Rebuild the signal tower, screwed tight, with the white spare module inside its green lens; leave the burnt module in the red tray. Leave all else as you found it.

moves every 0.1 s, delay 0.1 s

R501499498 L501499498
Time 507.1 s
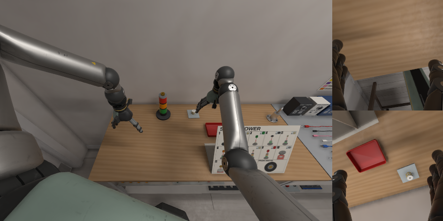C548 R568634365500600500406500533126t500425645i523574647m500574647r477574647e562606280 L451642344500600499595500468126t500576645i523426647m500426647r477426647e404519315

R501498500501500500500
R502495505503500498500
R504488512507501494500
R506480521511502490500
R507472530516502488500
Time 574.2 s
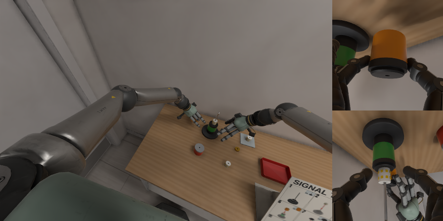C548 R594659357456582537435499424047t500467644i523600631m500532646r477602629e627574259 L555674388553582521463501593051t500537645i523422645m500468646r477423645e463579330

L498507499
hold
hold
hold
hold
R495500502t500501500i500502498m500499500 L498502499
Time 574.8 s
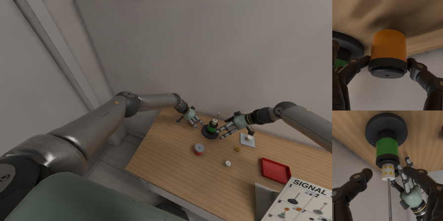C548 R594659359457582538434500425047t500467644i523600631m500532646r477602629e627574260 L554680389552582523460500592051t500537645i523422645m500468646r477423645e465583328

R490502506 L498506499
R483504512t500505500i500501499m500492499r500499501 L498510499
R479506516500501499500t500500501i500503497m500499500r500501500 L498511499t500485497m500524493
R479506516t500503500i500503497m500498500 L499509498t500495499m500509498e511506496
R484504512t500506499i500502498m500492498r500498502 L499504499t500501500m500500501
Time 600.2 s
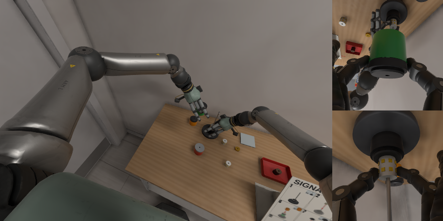C548 R584676369457582539433500425024t500479645i523580645m500520646r477584643e611587271 L551626366557582497505500600051t500536645i523422645m500467646r477423645e443547335

Rm500500499
Rt500497500i500504498m500503500r500502499
R500498497t500492500i500510494m500507500r500508495 L500499499
R503497495t500490500i500513492m500509500r500512491 L502498499
R509495490t500493500i500516489m500506500r500508494 L508498499
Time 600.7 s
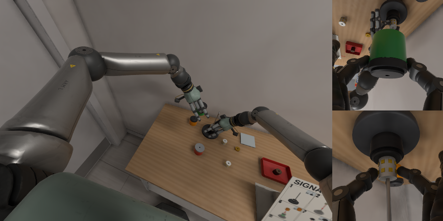C548 R584676368457582538433500425031t500475645i523584643m500523646r477587641e611587270 L551626366557582497505500600051t500536645i523422645m500467646r477423645e443547335

R516494484t500497500i500513491r500511491 L515499500
R523493478500498500500i500509493r500511491 L521499501
R528495474500495501500t500498500m500502500r500509492 L524499501
R532500469500489501500t500497500i500502498m500503500r500507494 L525499501
R535507465500483500500r500504496 L524499502
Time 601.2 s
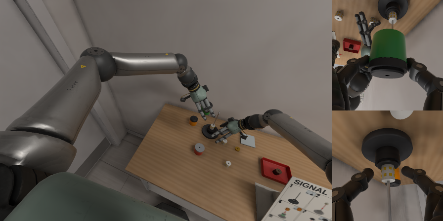C548 R594674359456582537436500423043t500469645i523601631m500529646r477598633e620585263 L560626367557582497506500600051t500536645i523422645m500467646r477423645e452548335

R534512466500480500500i500501499 L524499503
R529514470500481500500 L523499503
R520511479500487499500e483498520 L523499503
R511505488500493499500e487499514 L522500502
R503501493e490502510 L519502500
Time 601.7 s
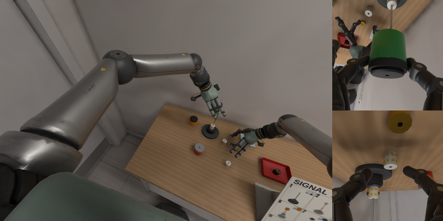C548 R610680343447582522462501407048t500466645i523602629m500532646r477602629e618582266 L574626368557582497506500600051t500536645i523422645m500467646r477423645e468549332

R499499496e494503507 L514505500
Re495502506 L507510500
L501514500
L498516500
L498516499
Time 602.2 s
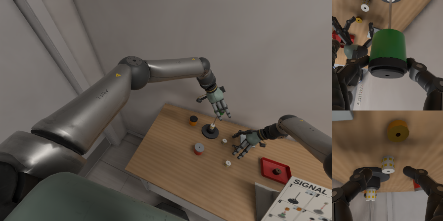C548 R611681342446582521465500406048t500466645i523602629m500532646r477602629e617582267 L581631369557582497506500600051t500536645i523422645m500467646r477423645e477552330

L498513499
L498508498
L498503498
R498498498
hold
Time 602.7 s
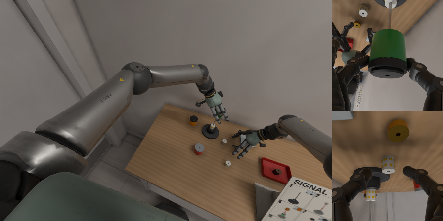C548 R611681342446582521465500406048t500466645i523602629m500532646r477602629e617582267 L581637369557582497505500600051t500536645i523422645m500467646r477423645e478556329

hold
hold
hold
R497498497
hold
R497498497
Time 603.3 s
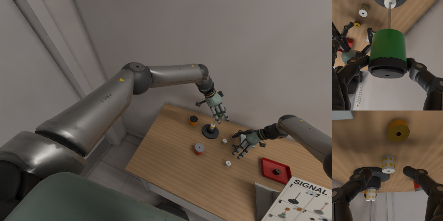C548 R611681342446582521465500406048t500466645i523602629m500532646r477602629e617582267 L581637369557582497505500600051t500536645i523422645m500467646r477423645e478556329

R497498497
hold
hold
R494501499t500503500m500497500 L498501499
R489505501t500502500m500498500 L498502498
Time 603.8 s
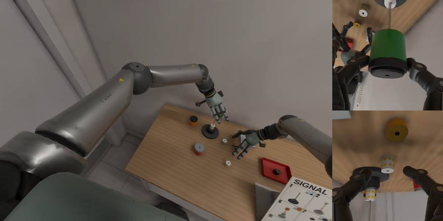C548 R611681342446582521465500406048t500466645i523602629m500532646r477602629e618582267 L581637369557582497505500600051t500536645i523422645m500467646r477423645e478556329

R482510504t500508499i500497502m500489498r500498502 L499504498
R477513506t500502500i500501500m500499500r500501500 L498504499
R478512505t500503500m500496500r500500501 L498504499
R483508503t500509498i500497503m500488498r500495504 L498503499
R490504501t500502500i500501500m500498501r500499500 L498502497
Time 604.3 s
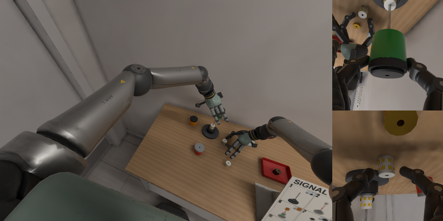C548 R603687345446582520465500406038t500471645i523602630m500526646r477603629e613586269 L581639369557582497505500600051t500536645i523422645m500467646r477423645e479558329

R495501499t500504500m500498501r500502498 L498501497
Rt500505501m500498502
Rt500509501
Rt500504500m500495500 L498499499
Rm500494498
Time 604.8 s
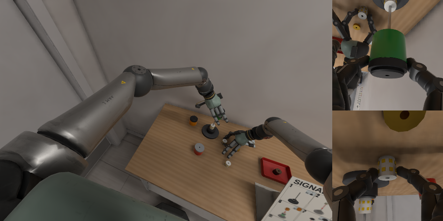C548 R600689346446582521465500406025t500478645i523601631m500520647r477600632e611587270 L581640369557582497505500600051t500536645i523422645m500467646r477423645e479558329

R497499497t500508497i500499501m500482493r500499500 L498501498
Rt500516493i500496503m500473487r500497503 L499513498
Rt500518492i500493506m500472486r500494505 L499527499
Rt500519492i500493505m500472487r500494504 L499535499
Ri500494505r500494504 L498540499
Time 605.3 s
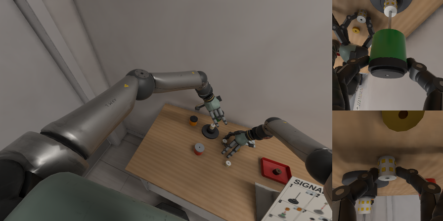C548 R600689346446582521465500407021t500479644i523597634m500518646r477596635e611587270 L582647369557582497506500600051t500536645i523422645m500467646r477423645e481562328

Ri500493505r500496503 L498541499
Ri500493504r500493504 L498540498
Ri500496503r500494503 L498536498
Ri500497502r500497502 L498528498
Ri500497502r500496502 L498515498
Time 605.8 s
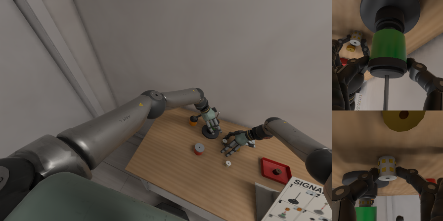C548 R600689346446582521465500406021t500479644i523587641m500518646r477586642e611587270 L582669369557582496506500600051t500536645i523422645m500467646r477423645e490578319

Ri500499500 L497505498
Rr500497501
Ri500499500r500497501
Ri500497502r500497501
Ri500495502r500496502
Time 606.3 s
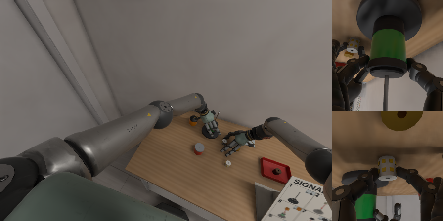C548 R600689346446582521465500406021t500480644i523585642m500518646r477581643e611587271 L582674370557582497506500600051t500535645i523422645m500467646r477423645e495582315

Lt500486497m500525493
R499496498 Lt500495500m500509499
R499492498i500497501 Lt500501500m500500501
R498486499 Lm500500501
R497481499 Lt500501500m500501500
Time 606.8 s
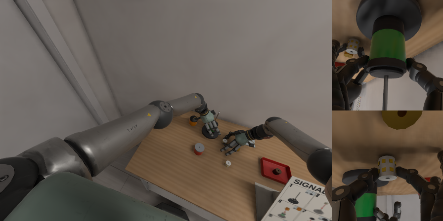C548 R601688346446582521465500406021t500480644i523580644m500518646r477578645e612587270 L582674370557582497506500600053t500536645i523422645m500465647r477423645e495582315

R496471500500502500500 Lt500501500m500501499
R495462501499505500500 Lt500504500m500499499
R494455502500506500500 Lt500508500i500492496m500494499r500492496
R493452503500506501500 Lt500510500i500484491m500490499r500486492
R493451504500507501500 L493497497i500483490m500492500r500486492
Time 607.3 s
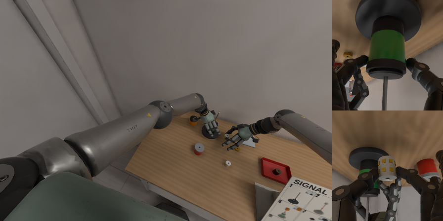C548 R599671347448582524459501409021t500480644i523578645m500518646r477578645e624579261 L582674370557582497506500600060t500539645i523421644m500462646r477421644e495582314

R492451505500507500500 L489497497i500485490m500496500r500487492
R493451505500507500500 L480494498t500502500i500490492r500491494
R493450505500507501500 L471491499500499500500i500493494r500492494
R492452505499506501500 L464491504500496500500r500493495
R491455506499506500500 L460493507500492499500t500502500m500499500e453492520
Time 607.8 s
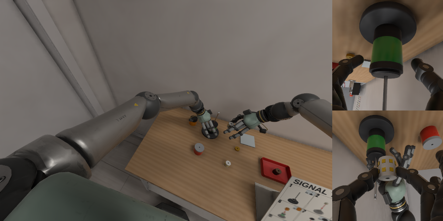C548 R596644350451582531447500415021t500480644i523578645m500518646r477578645e631570254 L575672370557582498505500600075t500547645i523400631m500455646r477403633e481578324

R488467511500506500500 L455498514499485499500m500498500
R486480516500506500500 L452504520499479500500i500499499r500499499
R482492520500505500500 L455510522500478500500
R480498523501504500500 L459514521500479500500
R480501522500504500500 L472511515500485499500
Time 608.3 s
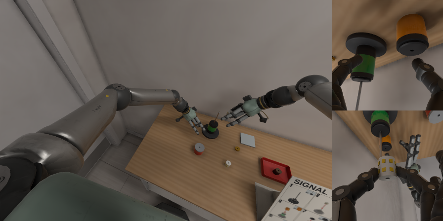C548 R591629358455582536438500422021t500480644i523578645m500518646r477578645e630565259 L552673380555582515474500597078t500548645i523398629m500453646r477398629e455578332

R483501520500504500500 L484507508500491499500
R488500513 L493502502500496500500
R494500506 L497500499
R497499501501501500500
Re499496503
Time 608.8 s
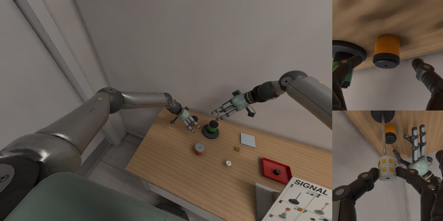C548 R583630368457582538434500425021t500480644i523578645m500518646r477578645e624566266 L543677384552582523459500591078t500548645i523398629m500453646r477397629e449581331

hold
hold
hold
hold
R500499499 L500499499
hold
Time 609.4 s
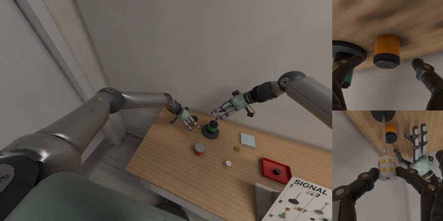C548 R583630368457582538433500425021t500480644i523578645m500518646r477578645e624565266 L543677384552582523459500591078t500548645i523398629m500453646r477397629e449581331

R500499499
hold
R499499499
hold
R499500499 L501500500t500496500m500504500
R499502499 L505503502t500497500i500500501m500505500r500501501
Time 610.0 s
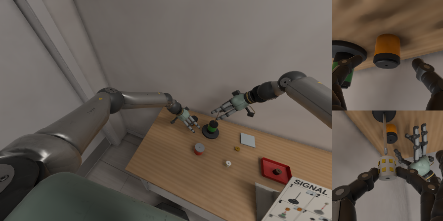C548 R584630368457582539433500425021t500480644i523578645m500518646r477578645e624565266 L543677384552582523459500591078t500548645i523398629m500453646r477397629e449581331

R499504499 L511507504t500491500i500502502m500515500r500504504
R500506499 L517512507t500499500i500500501m500502500r500501500
R500506499 L519513508t500496500m500505500
R500505499 L516511506t500501500m500495500r500498498
R499504499 L510507504t500497500m500504500
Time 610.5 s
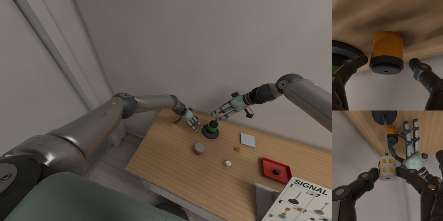C548 R584633368457582539433500425021t500480644i523578645m500518646r477578645e623566266 L551683388553582523460500591064t500543645i523398629m500462646r477399630e461585328

R498502498 L504502501t500494500m500508500
R498500498 Lt500490500m500512500
L498499499t500488500m500512500
Lt500499500m500501500
Lt500494499i500503502m500513497r500503502
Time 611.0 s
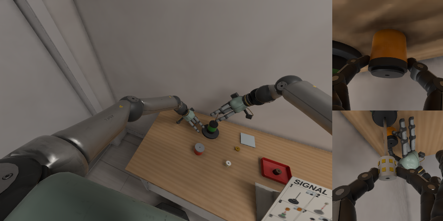C548 R584634368457582539433500425021t500480644i523578645m500518646r477578645e623567266 L554685389552582523459500591053t500537645i523398629m500466647r477398629e468587326

L499499498t500487497i500506505m500525493r500506505
Lt500480495i500506505m500531489r500506505
Li500506505m500529490r500506505
L498498498t500479495i500506505m500531490r500506505
Li500507505r500507505
L498498498i500507504r500507504
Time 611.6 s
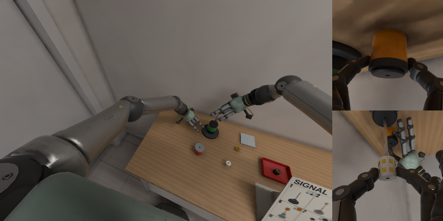C548 R584634368457582539433500425021t500480644i523578645m500518646r477578645e623567266 L554685389552582523459500591051t500537645i523406636m500468646r477406636e468587326

Li500506504r500507504
R499499499 Li500507504r500507504
R499500499 Li500507504r500507504
R498505499 Li500504502r500507504
R498513498 Li500503502r500506503
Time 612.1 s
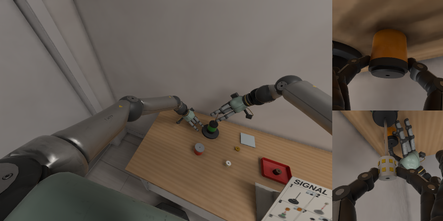C548 R584635368457582539433500425021t500480644i523578645m500518646r477578645e623567266 L554685389552582523459500591051t500537645i523416643m500468646r477416642e467587326

R499525498
R499534499
R499539499 Li500500499
R499539499500500499500
R499532499 Li500500499
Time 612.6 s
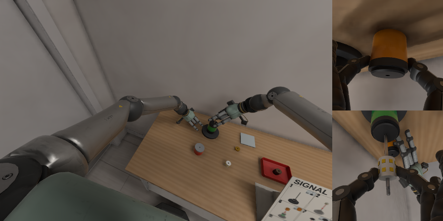C548 R583650368457582538433500425021t500480644i523578645m500518646r477578645e620574267 L554685389552582523459500591051t500537645i523419644m500468646r477422645e467587326

R498524498t500514495m500479492 Li500503501
R499515498t500505499m500492498 L498497498
R499507499t500499500m500499500 L499495498
Rm500500499 L499491498
Rt500499500m500500499 L499488498
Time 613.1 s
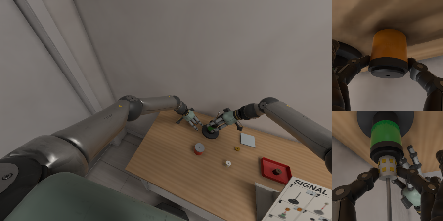C548 R584662368457582538433500425023t500479645i523578645m500519647r477578645e617580269 L554684389552582523459500591051t500537645i523422645m500468646r477422645e467586326

Rt500499500m500500499 L499483498500501500500
Rt500497500m500502500 L501478498500502500500
Rt500493500i500508496m500508500r500508496 L502471496500504500500
R499499498t500491500i500514493m500510500r500514492 L504464495500506500500
R503497495t500494500i500514492m500507500r500517489 L505462494500507500500
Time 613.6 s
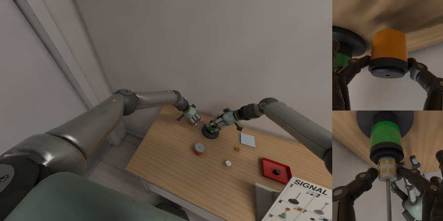C548 R584662368457582538433500425030t500475645i523579644m500523646r477579645e617580268 L555674388553582522462500593051t500537645i523422645m500468646r477422645e462580329

R508495491i500513491r500513491 L506461494500507500500
R515493484i500511491r500511492 L506460494500507500500e501475505
R520493478500499500500t500498500i500509493m500502500r500508494 L506461493500507500500
R521497471500495500500t500497500m500503500 L506461494500507500500
R520504464500491501500i500503498r500503498 L506460494499508500500
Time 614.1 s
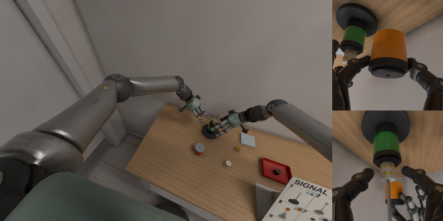C548 R590660362457582538434500425043t500469645i523599631m500530646r477599632e623578262 L558653386555582515475499597051t500537645i523422645m500468646r477422645e459567333

R517513457500486500500 L505461494499507500500
R514519451500481500500 L505461494500507500500
R512522449500479500500 L505462494500507500500
R511522449500479500500 L507465494500507500500
R512523448499478500500 L510473492500506500500
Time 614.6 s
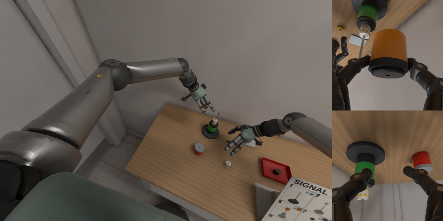C548 R599668339448582525458501409048t500467645i523603629m500532646r477602629e631578251 L562632383557582507488500599051t500537645i523422645m500468646r477422645e460555334

R512522449499479500500 L513484488500505500500
R510519455500481500500 L516493486500505500500
R508516463500484500500 L518498486500504500500
R505510476499490500500 L519500485500504500500
R501504487499495500500 L519501484500504500500
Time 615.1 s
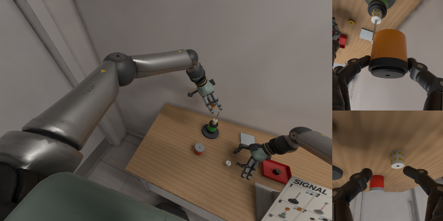C548 R605680313443582505493501400048t500467645i523603629m500532646r477602629e633578247 L570625377557582501498500600051t500537645i523422645m500468646r477422645e467551333

L518502485500503500500
R498499499500500499500 L516503486500503499500
L512506489500503499500
L507509492
L502513496
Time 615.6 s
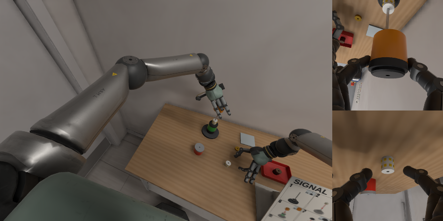C548 R605681310443582502498500400048t500467645i523603629m500532646r477602629e633578247 L580627370557582497505500600051t500537645i523422645m500468646r477422645e475552330

L499516498
R499499499 L498516499
L498514499
L498509499
L498504498
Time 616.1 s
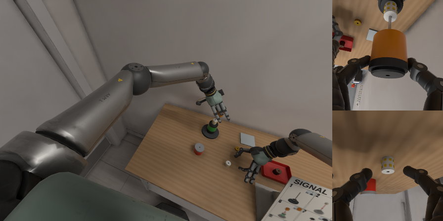C548 R605681310443582501498500400048t500467645i523603629m500532646r477602629e633578247 L582635369557582497505500600051t500537645i523422645m500468646r477422645e478557329

L498501498
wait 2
L498499499
hold
R496500499t500503500m500497500 L498500498
R491503499t500504500m500495500 L498501498
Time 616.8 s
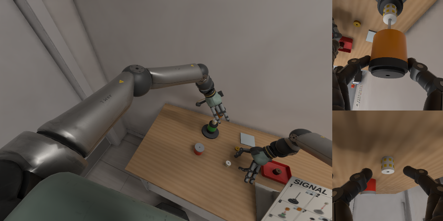C548 R605681310443582502497500400048t500467645i523603629m500532646r477602629e633578247 L581637369557582497505500600051t500537645i523422645m500468646r477422645e478558329

R485507499t500502500m500497500 L499502498
R479512499t500509498i500498502m500488497r500498502 L499503498
R477513499t500502500i500500499m500499500r500500499 L499504498
R480511499t500507499i500499501m500491498r500499500 L498504499
R485506500t500499501i500501499m500502502r500502498 L498503499
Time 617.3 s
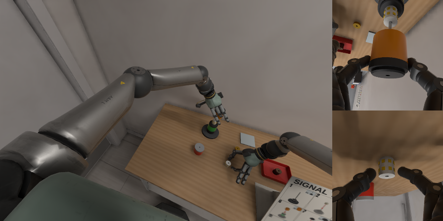C548 R596687310443582501498500400034t500473644i523601631m500524645r477600631e632582247 L582639369557582497505500600051t500537645i523422645m500468646r477422645e478559329

R492503499t500503501m500498502r500503497
R497500499t500505501m500497502 L499500498
Rt500509500i500502498m500495500
Rt500505500m500494500 L498499498
Rt500501499m500497499
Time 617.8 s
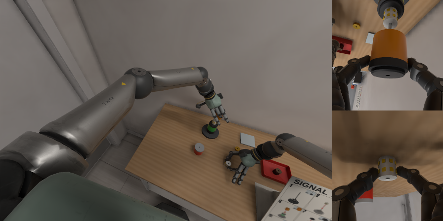C548 R594688310443582502498500400025t500478645i523600631m500521647r477599633e631583247 L582640369557582497505500600051t500537645i523422645m500468646r477422645e479560329

Rt500507497i500501499m500485495r500502498
Rt500515494i500498502m500476489r500499501
Rt500519492i500495504m500471486r500496503
Ri500493505r500495504 L497499499
Ri500493505r500494504
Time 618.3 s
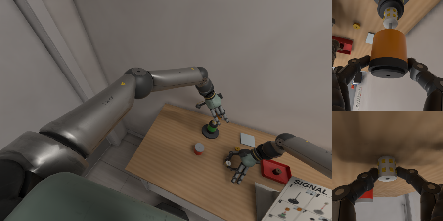C548 R594688310443582502497500400021t500479644i523596635m500518646r477595635e631583247 L582640369557582497505500600051t500537645i523422645m500468646r477422645e479560329

Ri500493505r500494504
Ri500493504
Ri500494504r500494503
L498501499
Ri500496502r500494503 L498512499
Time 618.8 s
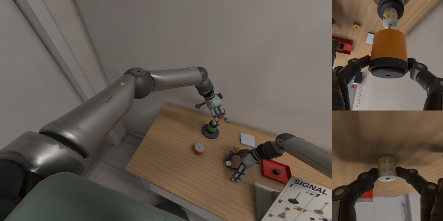C548 R594688310443582502497500400021t500479644i523586642m500518646r477587641e631583247 L582640369557582497505500600051t500537645i523422645m500468646r477422645e478560329

Ri500498501r500494503 L498526498
Rr500494503 L498536497
Ri500498501r500495502 L498537498
L498527498
L497515499501500500500
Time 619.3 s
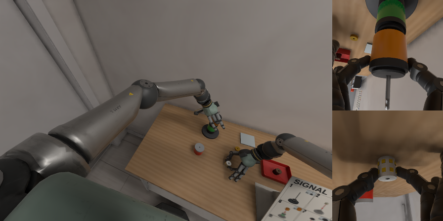C548 R594688310443582502497500400021t500479644i523583643m500518646r477578645e631583247 L582657369557582497505501600051t500537645i523422645m500468646r477422645e483569326

L497505498
hold
hold
hold
R499496499 Lt500484497m500524494
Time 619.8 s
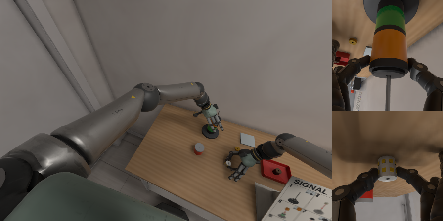C548 R594688310443582502497500400021t500479644i523582644m500518646r477578645e631583248 L581660369557582497505500600051t500537645i523422645m500468646r477422645e484572325

R499492499 Lt500495499m500508498
R498486501500501500500 Lt500501500m500500501
R497480504500502500500 Lm500499500
R496471511500505500500 Lt500501500
R495462519500508500500
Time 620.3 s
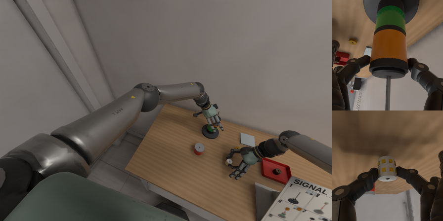C548 R593681312443582503495500400021t500479644i523582644m500518646r477578645e633581246 L581660369557582497505500600055t500539645i523422645m500466647r477422645e484572325

R493458524500510500500 Lt500503500m500498500
R493456527500512500500 Lt500507500i500492496m500492500r500492496
R492454529500513501500 L496498499t500511500i500486493m500487500r500486492
R492455528500512500500 L491496499t500507500i500486492m500491500r500486492
R492454528500512500500e499485509 L481494500t500503500i500487491r500487491
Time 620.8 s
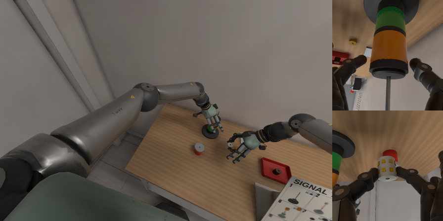C548 R591658327445582515474500404021t500479644i523582644m500518646r477578645e635574245 L581660369557582497505500600072t500546645i523412640m500457647r477413640e483572325

R492454528500512500500e498485510 L472493499500501500500t500499500i500489491r500489492
R491453529500513500500e497485512 L467495495500504500500t500499500i500491493r500491493e469492512
R491457528500512500500 L466501488500510500500t500501500m500498500e472493509
R493463529500511500500 L466512478500518500500i500497498
R494474530500511500500 L468523468499526500500
